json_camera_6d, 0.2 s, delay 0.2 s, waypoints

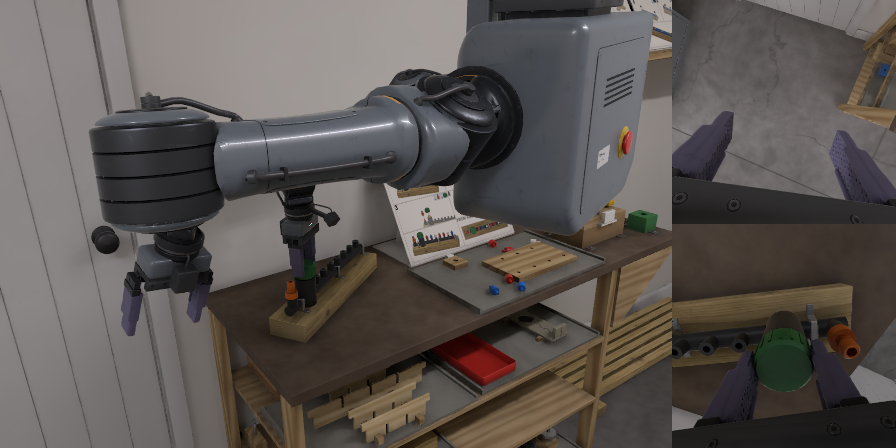R -75 98 1303, 5 93 35, -37 35 -86, 51. L -264 143 853, -29 86 41, 74 -7 67, 94. Base. Camera 692, -5 -93 -36
{"right": {"position": [-0.075, 0.098, 1.303], "rotation": [0.927, 0.090, -0.365, -0.373, 0.347, -0.861], "gripper": 0.051}, "left": {"position": [-0.264, 0.143, 0.853], "rotation": [-0.607, -0.498, 0.619, 0.740, -0.070, 0.670], "gripper": 0.094}, "base": [0.000, 0.000, 0.000]}

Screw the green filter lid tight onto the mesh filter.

{"right": {"position": [-0.075, 0.099, 1.304], "rotation": [0.683, 0.228, -0.694, -0.729, 0.276, -0.626], "gripper": 0.066}, "left": {"position": [-0.263, 0.142, 0.852], "rotation": [-0.607, -0.498, 0.619, 0.739, -0.070, 0.670], "gripper": 0.094}, "base": [0.000, 0.000, 0.000]}
